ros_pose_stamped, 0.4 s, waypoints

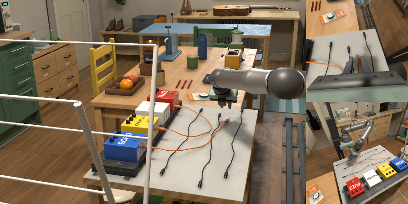R -72 -439 90, -66 4 -75, 5 100 0, 23. Base. Camera 1487 -242 712, -88 -30 -36, -31 95 -4
pose: {position: {x: -0.0724, y: -0.4391, z: 0.0896}, orientation: {x: -0.025, y: -0.936, z: -0.010, w: 0.351}}
gripper: {position: 0.0226}
base: {forward: 0.0000, left: 0.0000, turn_left: 0.000}

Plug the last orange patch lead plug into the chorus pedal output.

pose: {position: {x: -0.0736, y: -0.4373, z: 0.0762}, orientation: {x: -0.100, y: -0.931, z: -0.037, w: 0.350}}
